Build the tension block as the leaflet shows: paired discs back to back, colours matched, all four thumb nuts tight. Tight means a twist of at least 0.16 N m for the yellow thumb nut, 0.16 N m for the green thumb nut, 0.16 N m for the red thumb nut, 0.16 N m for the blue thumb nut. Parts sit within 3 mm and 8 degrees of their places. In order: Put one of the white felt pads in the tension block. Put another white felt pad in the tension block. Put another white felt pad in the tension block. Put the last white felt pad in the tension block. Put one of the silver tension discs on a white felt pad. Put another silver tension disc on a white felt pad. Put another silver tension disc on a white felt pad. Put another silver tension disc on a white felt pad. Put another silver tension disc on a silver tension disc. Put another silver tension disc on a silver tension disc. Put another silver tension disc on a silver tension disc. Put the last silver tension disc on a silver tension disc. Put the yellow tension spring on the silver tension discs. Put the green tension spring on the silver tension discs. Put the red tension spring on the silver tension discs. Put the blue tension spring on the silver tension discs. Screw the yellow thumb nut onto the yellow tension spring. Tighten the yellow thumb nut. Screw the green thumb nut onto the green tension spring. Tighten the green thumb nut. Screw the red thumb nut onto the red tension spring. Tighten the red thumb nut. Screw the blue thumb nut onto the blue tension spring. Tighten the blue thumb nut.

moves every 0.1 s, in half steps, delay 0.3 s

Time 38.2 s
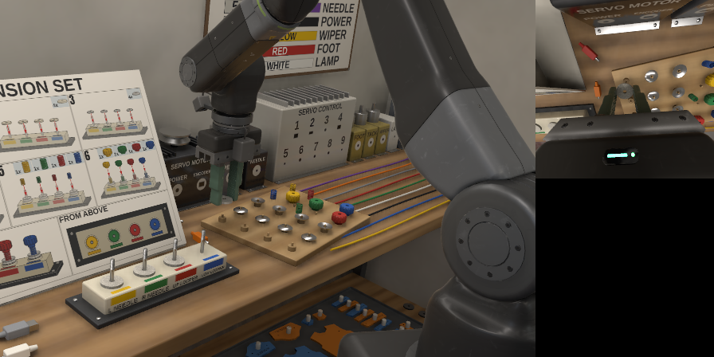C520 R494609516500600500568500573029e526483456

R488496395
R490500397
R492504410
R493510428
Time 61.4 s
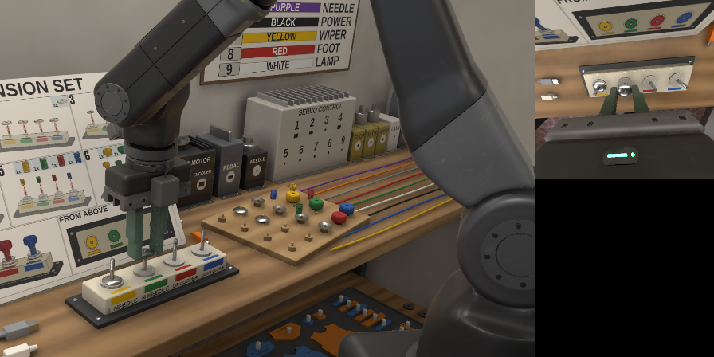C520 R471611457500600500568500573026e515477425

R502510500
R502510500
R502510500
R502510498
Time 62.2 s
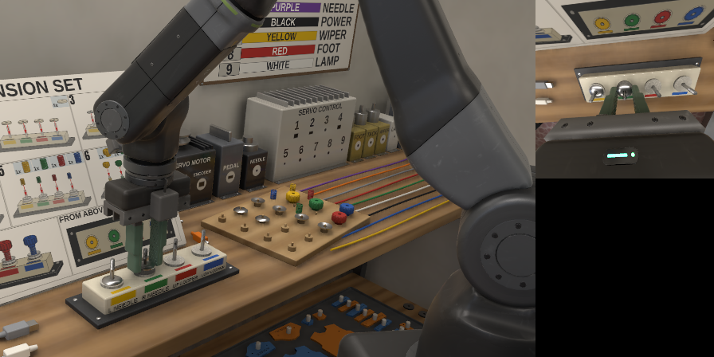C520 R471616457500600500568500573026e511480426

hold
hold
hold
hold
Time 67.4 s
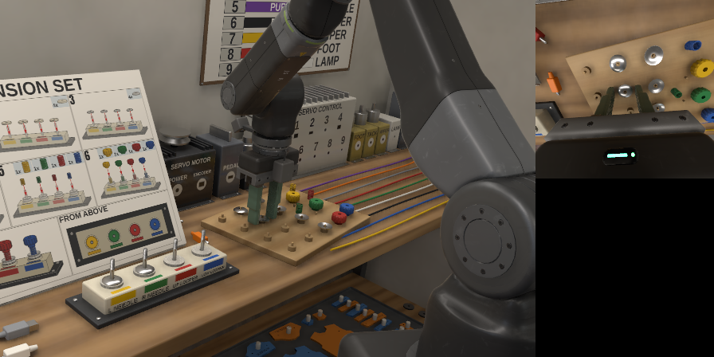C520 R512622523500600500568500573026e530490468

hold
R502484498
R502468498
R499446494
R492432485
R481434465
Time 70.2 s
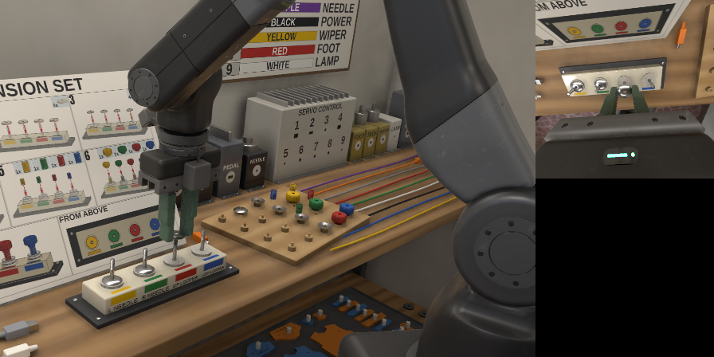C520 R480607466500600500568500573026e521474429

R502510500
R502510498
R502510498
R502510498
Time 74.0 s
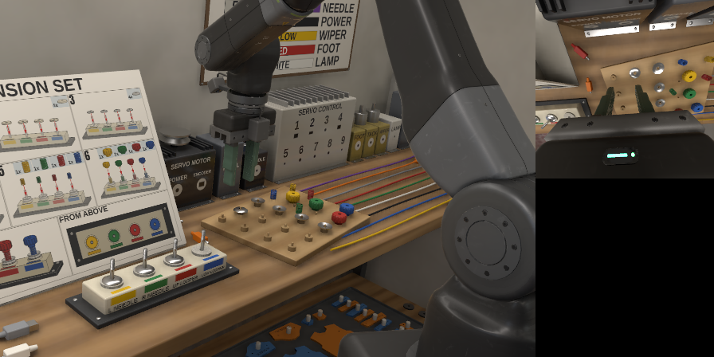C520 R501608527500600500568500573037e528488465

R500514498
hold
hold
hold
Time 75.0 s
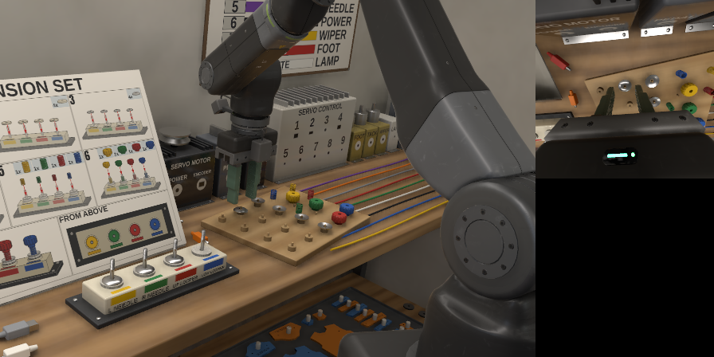C520 R502617530500600500568500573037e527493469

R502510498
R502510498
R500510498
R500510500
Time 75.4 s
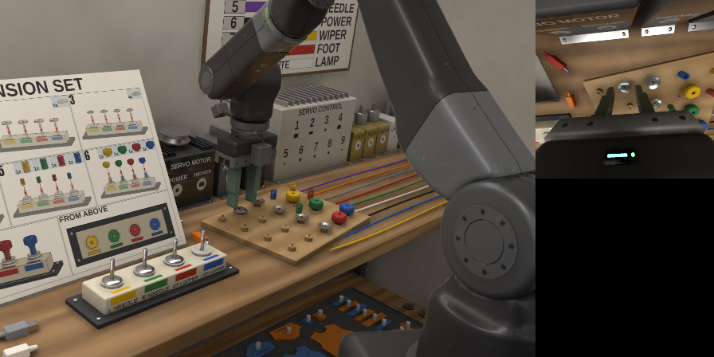C520 R502619530500600500568500573037e526494470

R500508500
R502504498
hold
hold
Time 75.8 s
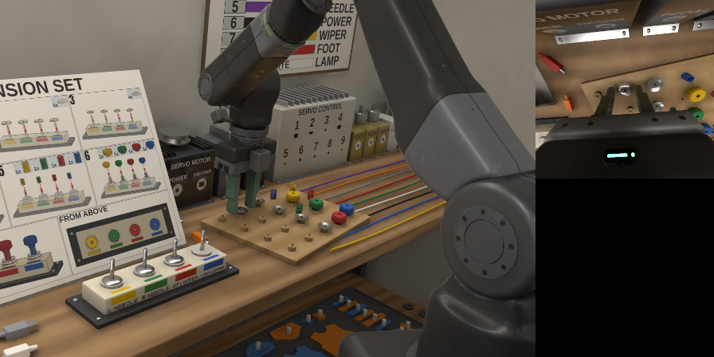C520 R502622530500600500568500573037e525495471

R502498498500500502477
hold
R502498498500500500500
hold
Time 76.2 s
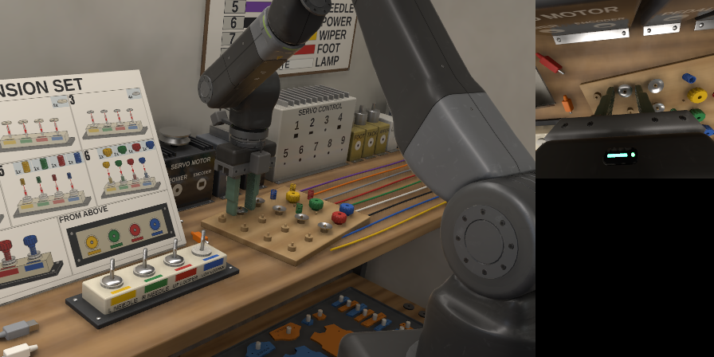C520 R502622530500600500568500573037e525495471

hold
hold
R500486500
R500468498
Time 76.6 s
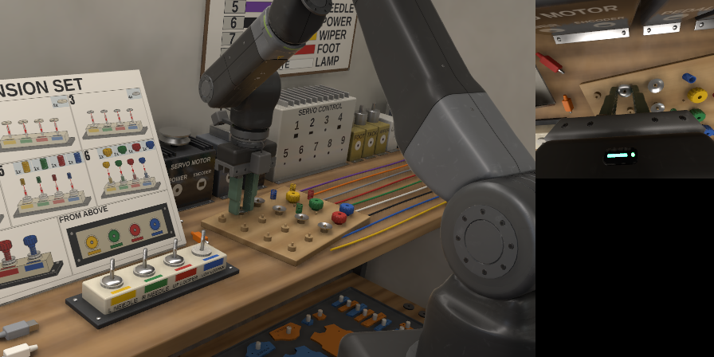C520 R502622530500600500568500573026e525495471

R499444492
R497430481
R493432456
R488446433
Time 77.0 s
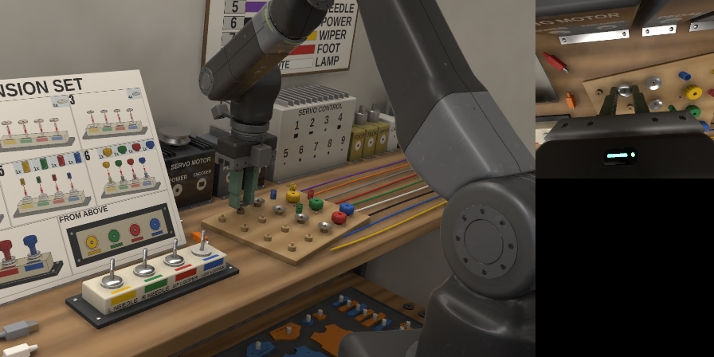C520 R502615530500600500568500573026e527492468

R481468414
R477486401
R476494395
R477498393
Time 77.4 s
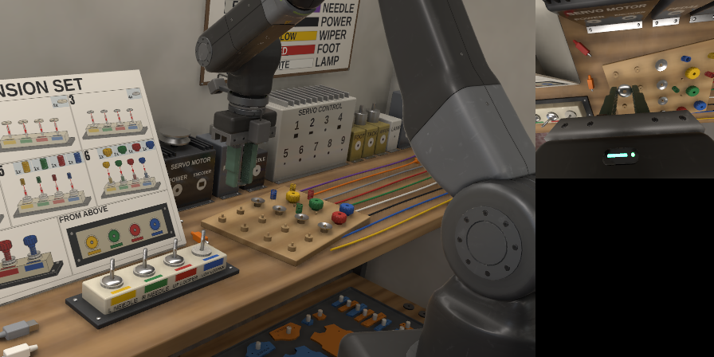C520 R499604516500600501568500573026e529481456

R476500395
R478500397
R482504410
R485510429
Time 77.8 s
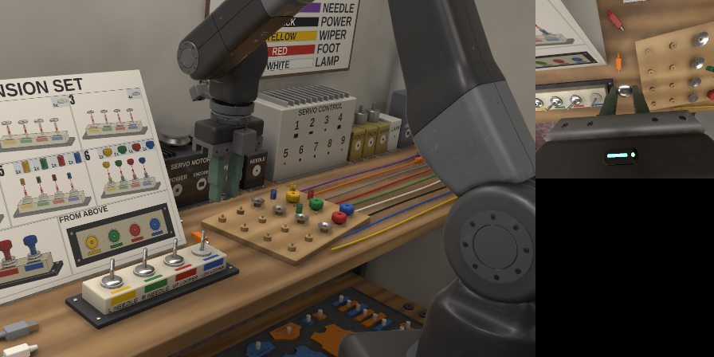C520 R493604493500600501568499573026e528475443

R491516454
R498516477
R501510492
R501502496
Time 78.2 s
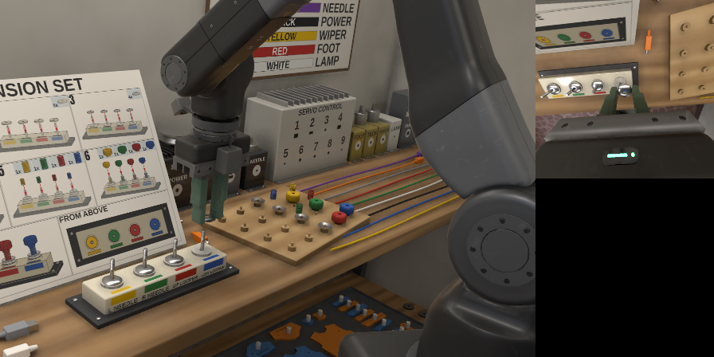C520 R489606477500600500568500573026e526473435

hold
hold
hold
hold
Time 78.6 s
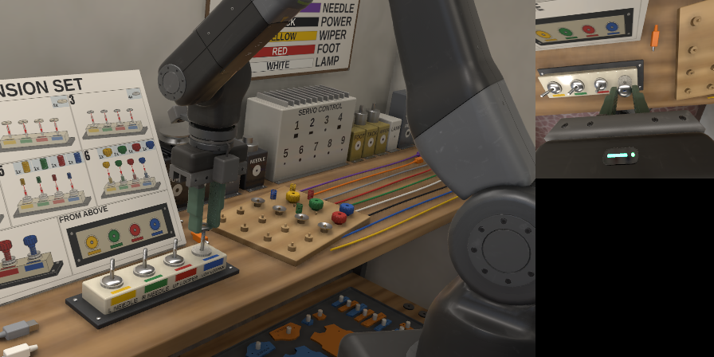C520 R489607476500600500568500573026e525474435

R502500500
R502504500
R502508500
R504510499
R502510498
R502510500
R502510500
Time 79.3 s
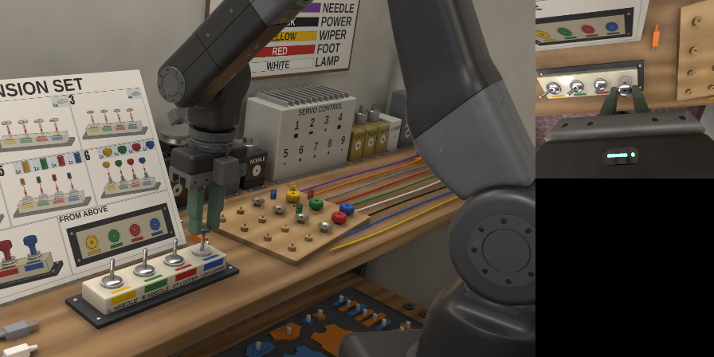C520 R489609476500600500568500573026e524475436

R502510498
R502510498
R502508498
R502508500
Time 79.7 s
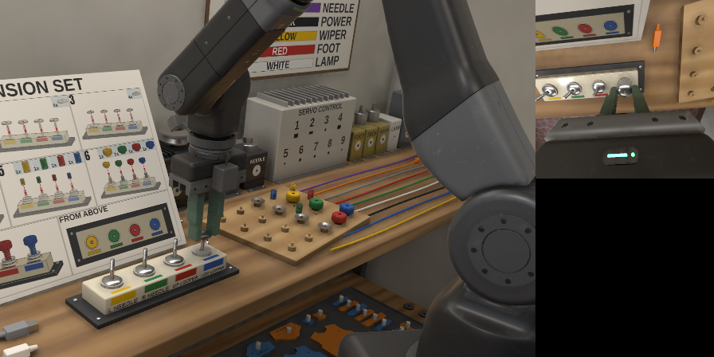C520 R489611476500600500568500573026e522476437

R502510498
R502510498
R502510498
R502510500
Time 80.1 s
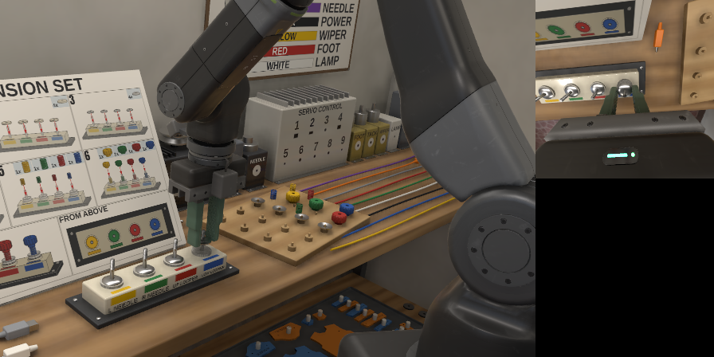C520 R489614476500600500568500573026e521477438

R502508500500500500511
hold
hold
hold
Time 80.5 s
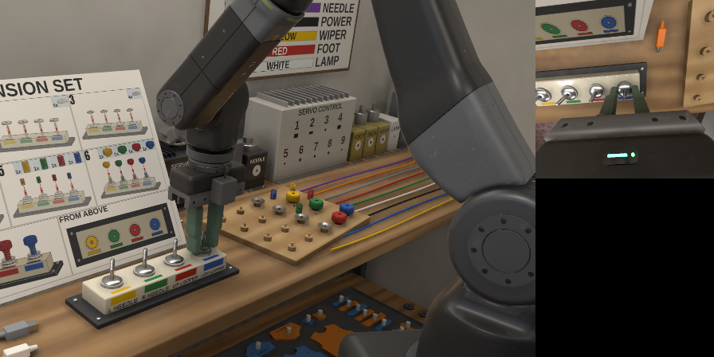C520 R489616476500600500568500573026e519479439

hold
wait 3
R502484498
R502470498
R504454501
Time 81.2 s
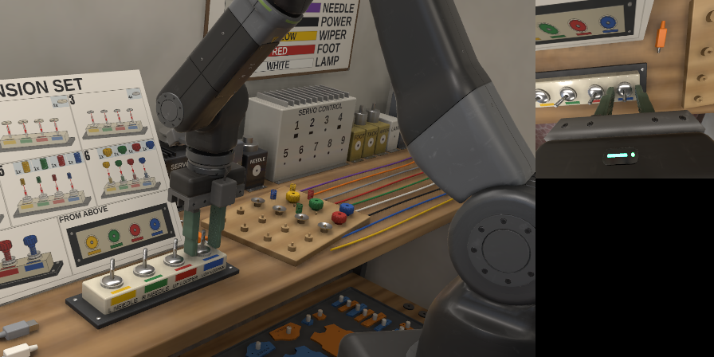C520 R489617476500600500568500573037e519479439

R509444506
R525450520
R545464536
R564478553
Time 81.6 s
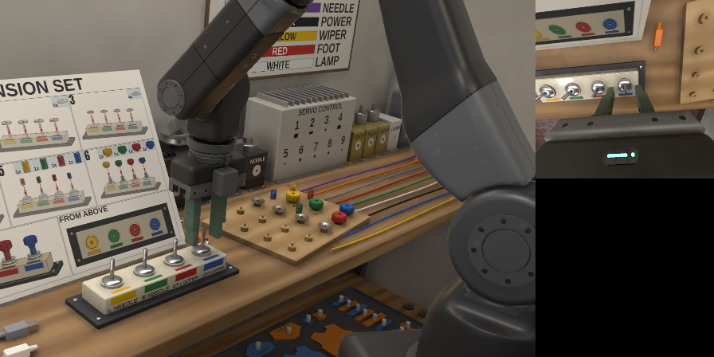C520 R489609477500600500568500573037e525474435

R577490563
R582496568
R584498568
R582498568
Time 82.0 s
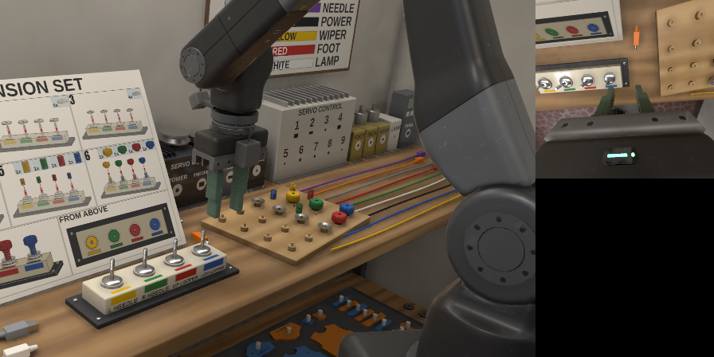C520 R500602486500600500568500573037e534471439

R582498570
R582500570
R583504566
R575516561
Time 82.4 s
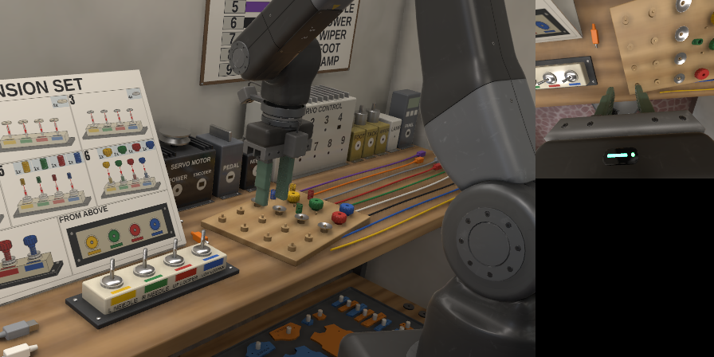C520 R518602501500600500568501573037e542472448

R566532553
R547548538
R527554523
R511544508
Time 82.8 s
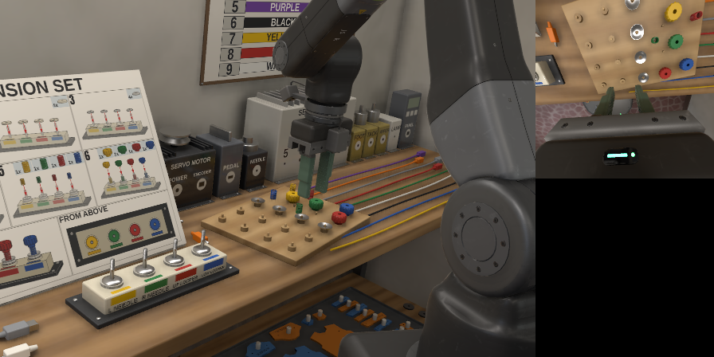C520 R536604515500600500568501573037e547476459

R504530501
R502514498
hold
hold
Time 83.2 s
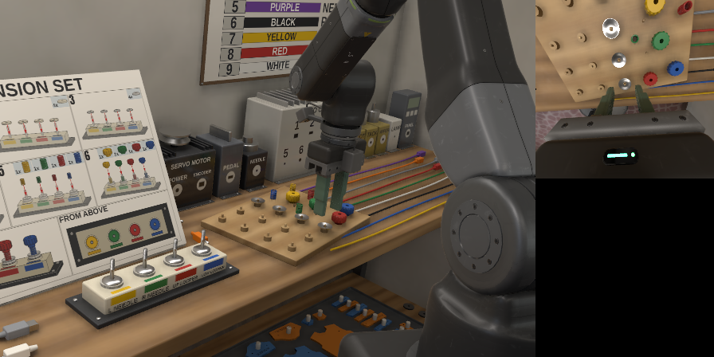C520 R541615520500600500568500573037e546481466

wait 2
R498502498
R498506498
R500508498
R502508498
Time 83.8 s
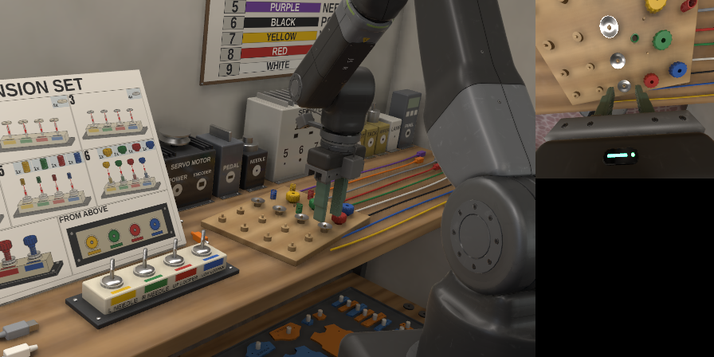C520 R541616520500600500568500573037e546482467

R500510498
R500510498
R500510500
R500510500
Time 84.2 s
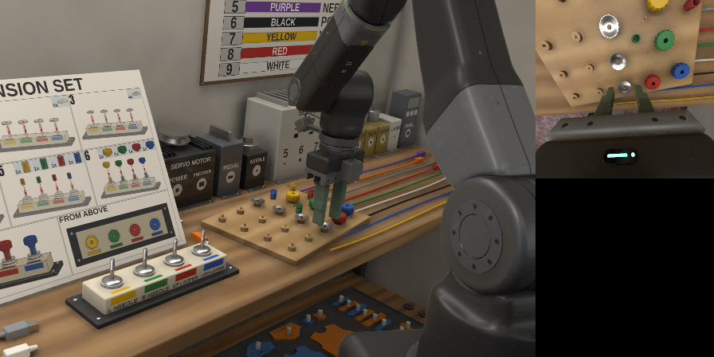C520 R541618520500600500568500573037e546483468

R500506498
hold
R502500498
R502500498500500500477
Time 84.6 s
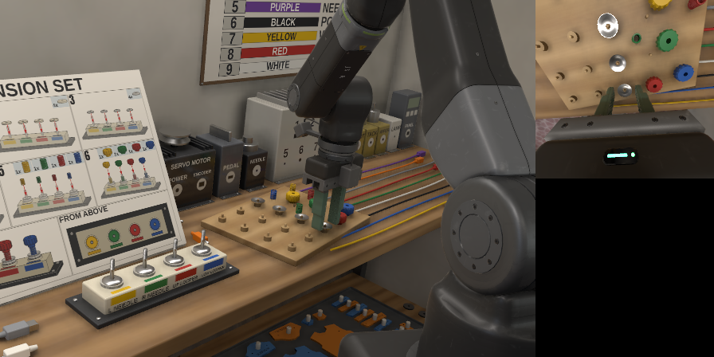C520 R541621520500600500568500573037e545484470

hold
hold
hold
hold
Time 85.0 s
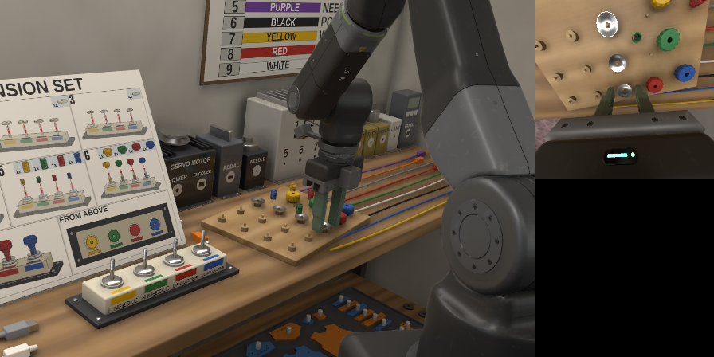C520 R541621520500600500568500573037e545484470

hold
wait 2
R500486500
R498470498
R495450493
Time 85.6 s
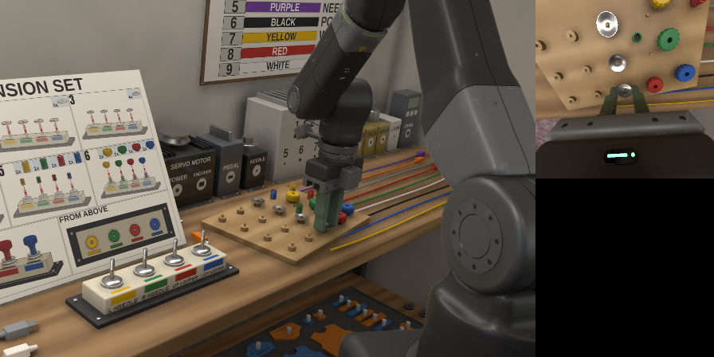C520 R541621520500600500568500573026e545484470

R490436488
R474438474
R458450457
R442468442
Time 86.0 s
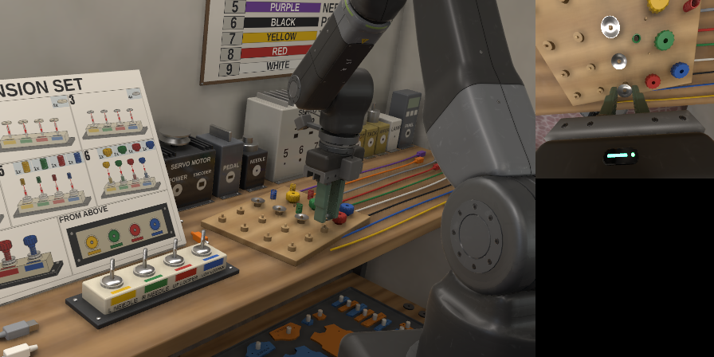C520 R540613519500600500568500573026e547478463

R431484434
R426494431
R426498429
R427500428
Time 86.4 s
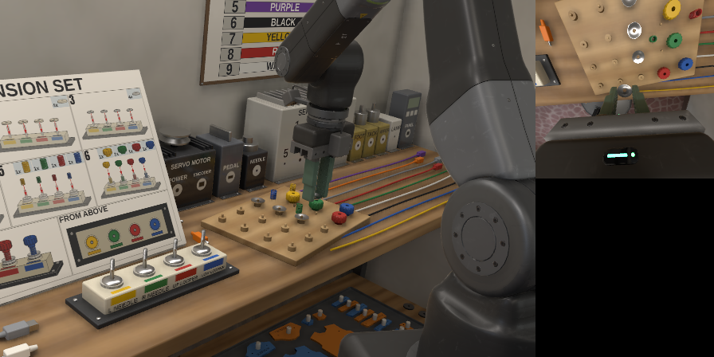C520 R529604509500600500568499573026e543473451

R426500429
R428500430
R428498430
R426498429
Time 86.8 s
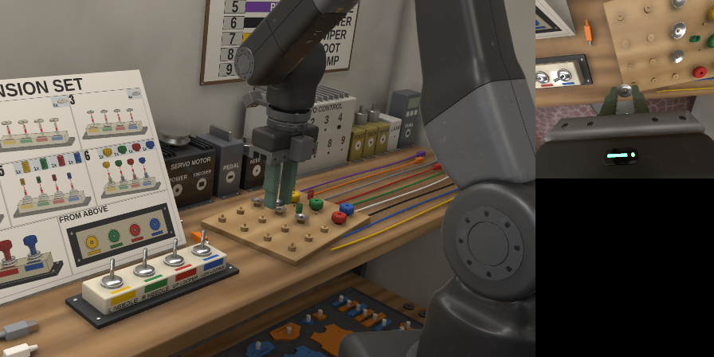C520 R510604492501600500568499573026e536471442

R426498429
R426500429
R426500431
R428498432
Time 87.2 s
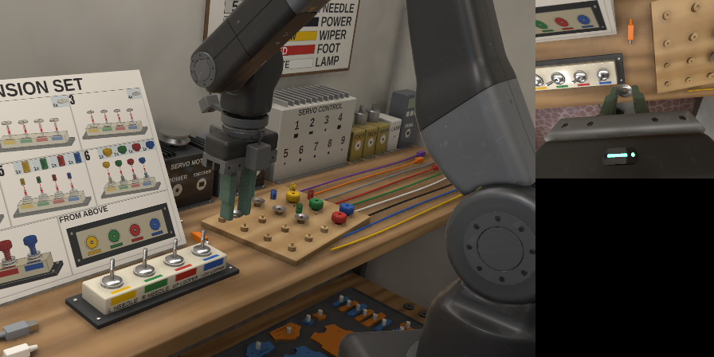C520 R494604476501600500568499573026e529471433

R428498430
R428500432
R431502434
R442506442
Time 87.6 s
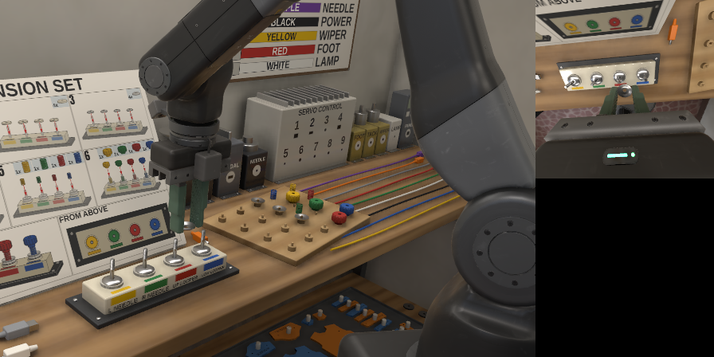C520 R477604461500600500568499573026e522472425

R455510454
R470514471
R486514486
R497510495
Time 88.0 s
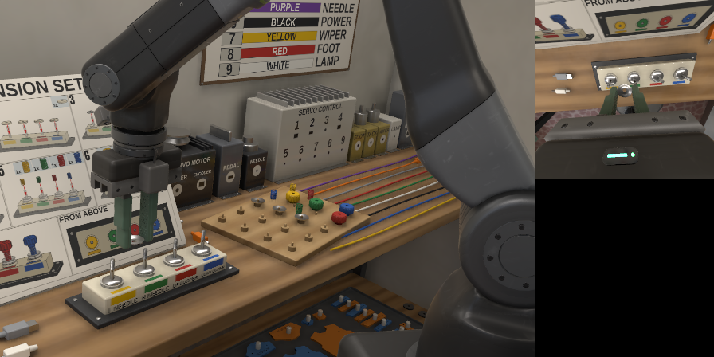C520 R465605450501600500568499573026e515475419

hold
hold
hold
hold
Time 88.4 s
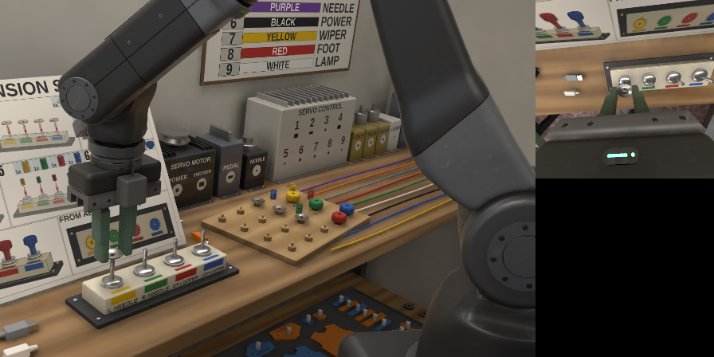C520 R462607447500600500568500573026e513477418

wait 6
R504502501
R504506501
R502510500
R500510500
R502512500
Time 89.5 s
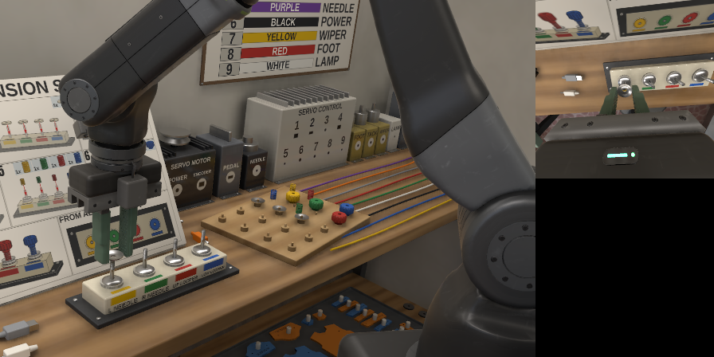C520 R462608447500600500568500573026e513477418

R502510500
R502510500
R502510500
R502510500
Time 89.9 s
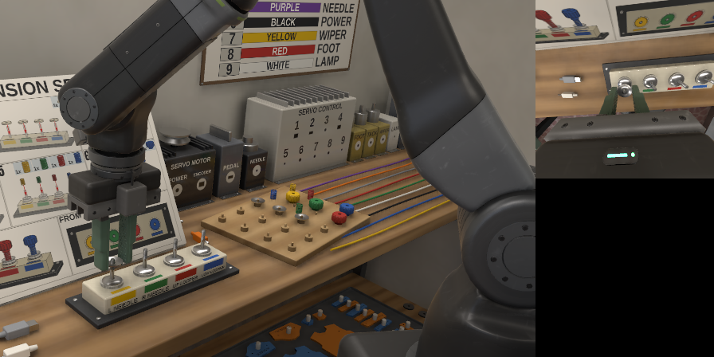C520 R462611447500600500568500573026e511479419

R502510500
R502510500
R502510500
R502510500
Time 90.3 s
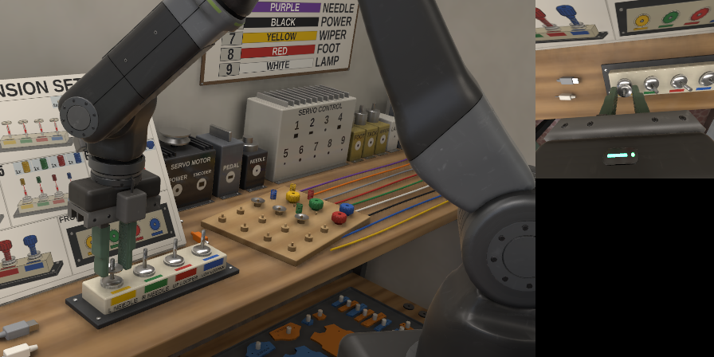C520 R462614447500600500568500573026e509480419

R502508500502500500511
hold
hold
hold
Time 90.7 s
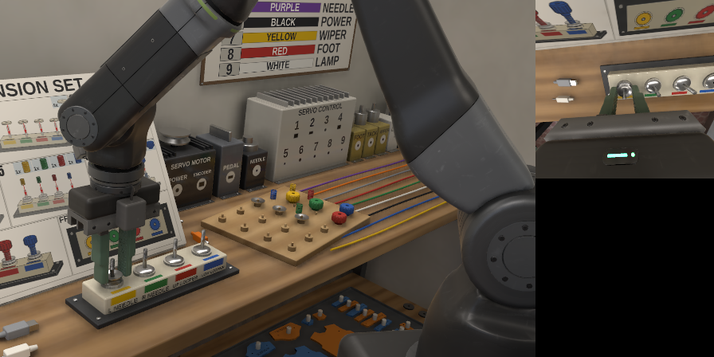C520 R462616447500600500568500573026e508481419

hold
hold
hold
hold
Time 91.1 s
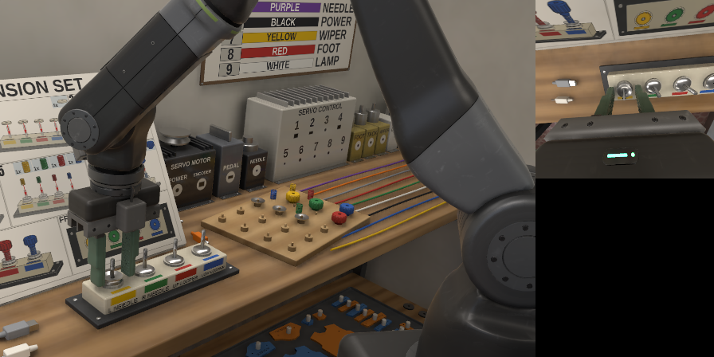C520 R462616447500600501568499573037e508481419

R502484500
R502468500
R506454503
R514450512
R529456533
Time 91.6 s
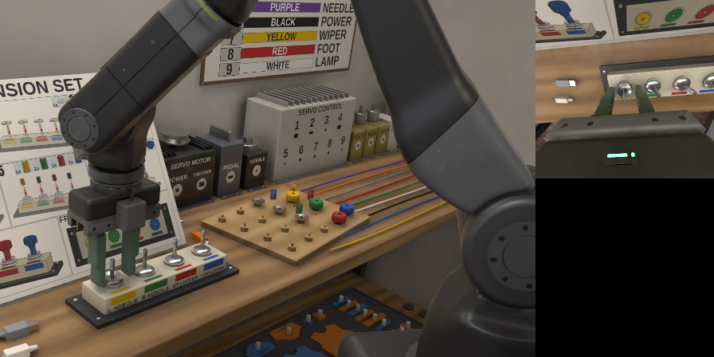C520 R462613447500600501568499573037e510479419

R546470554
R560484568
R569492578
R570498580500500500500
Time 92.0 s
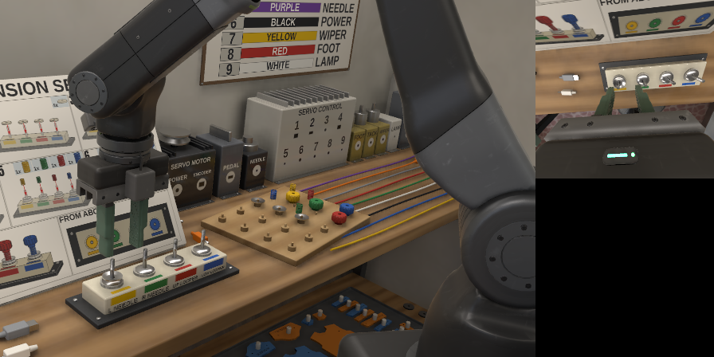C520 R466604452500600501568500573037e518474421

R570500580
R570498580
R570498580
R570500580
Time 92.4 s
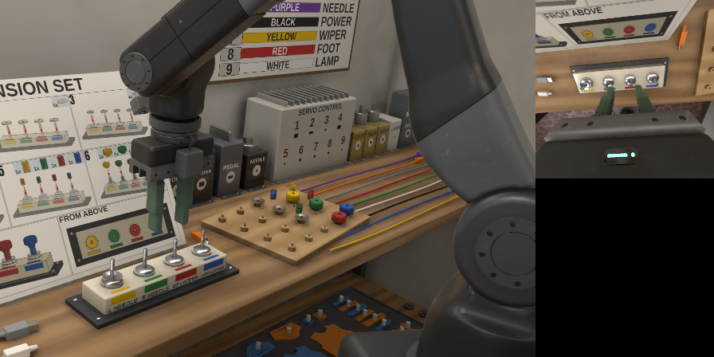C520 R481603469500600500568500573037e525472430

R570500580
R570498580
R570498580
R570498580
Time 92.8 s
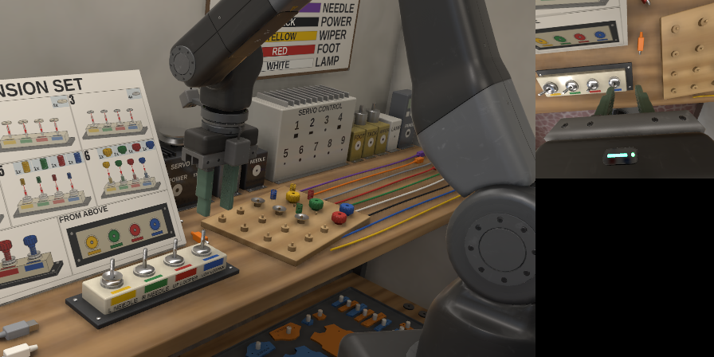C520 R496603487500600500568500573037e531473440

R568498580
R569500578
R569502578
R565514573
